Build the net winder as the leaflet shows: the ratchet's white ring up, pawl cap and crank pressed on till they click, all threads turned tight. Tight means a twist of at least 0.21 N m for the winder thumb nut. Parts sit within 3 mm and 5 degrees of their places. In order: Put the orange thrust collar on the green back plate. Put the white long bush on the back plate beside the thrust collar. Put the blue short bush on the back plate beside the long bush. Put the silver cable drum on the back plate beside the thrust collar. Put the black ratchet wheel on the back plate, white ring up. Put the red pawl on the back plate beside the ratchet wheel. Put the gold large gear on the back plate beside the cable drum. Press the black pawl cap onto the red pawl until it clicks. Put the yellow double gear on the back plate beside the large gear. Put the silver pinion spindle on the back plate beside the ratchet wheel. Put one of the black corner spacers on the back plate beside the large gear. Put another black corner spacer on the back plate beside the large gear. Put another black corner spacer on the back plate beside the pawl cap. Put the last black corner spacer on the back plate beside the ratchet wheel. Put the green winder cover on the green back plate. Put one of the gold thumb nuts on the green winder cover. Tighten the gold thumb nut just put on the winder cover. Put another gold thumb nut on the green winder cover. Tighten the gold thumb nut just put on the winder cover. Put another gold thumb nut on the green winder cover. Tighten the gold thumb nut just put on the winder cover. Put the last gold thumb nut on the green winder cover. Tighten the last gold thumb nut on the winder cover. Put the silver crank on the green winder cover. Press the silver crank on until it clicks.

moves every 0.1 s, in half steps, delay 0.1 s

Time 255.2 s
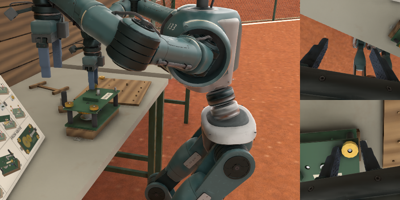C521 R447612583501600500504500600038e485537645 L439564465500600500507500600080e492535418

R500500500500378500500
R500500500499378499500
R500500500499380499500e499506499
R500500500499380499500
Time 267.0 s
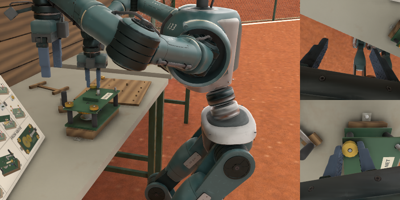C521 R447612583500600500599500485028e485533643 L439564465500600500507500600080e492535418

hold
hold
hold
R500498500500500500510
hold
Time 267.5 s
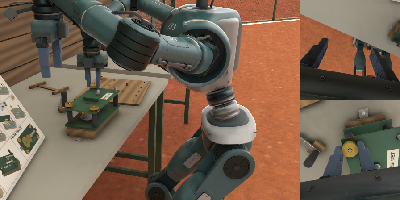C521 R447612583500600500596500473028e485532643 L439564465500600500507500600080e492535418

hold
hold
R500500500500472500500
R500500500500426500500
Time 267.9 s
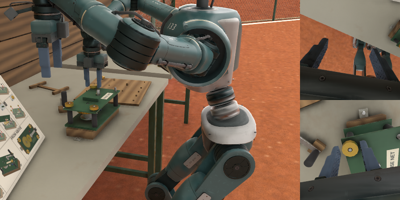C521 R447612583500600500596500473038e485532643 L439564465500600500507500600080e492535418

R501502501500392500500
R500502500500382500500
R500500500500378497500e499506501
R500500500500380497500
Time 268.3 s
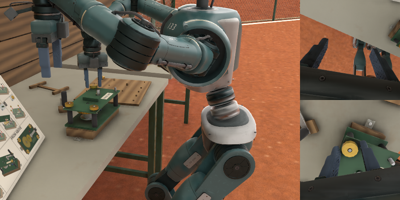C521 R447612583500600500592500540038e485535644 L439564465500600500507500600080e492535418

R500500500500380500500
R500500500500380500500
R500500500499378499500
R500500500499378499500e502506504
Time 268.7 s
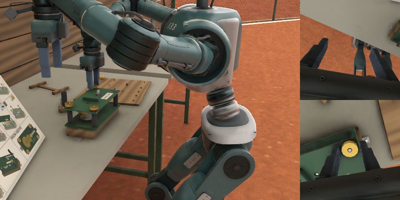C521 R447612583500600501528499596038e484537645 L439564465500600500507500600080e492535418

R500500500499378499500
R500500500499378499500
R500500500499378499500
R500500500500378500500e499504499
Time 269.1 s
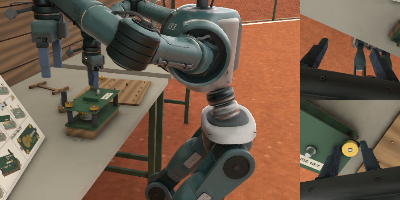C521 R447612583501600500443500582038e484539645 L439564465500600500507500600080e492535418

R500500500500378500500
R500500500499378499500
R500500500499380499500
R500500500499380499500e499504499
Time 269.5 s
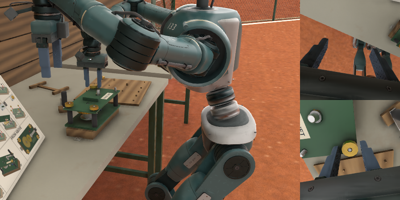C521 R447612583500600500400500508038e485541646 L439564465500600500507500600080e492535418

R500500500500378500500
R500500500500378500500
R500500500499378499500
R500500500500380497500e499502499
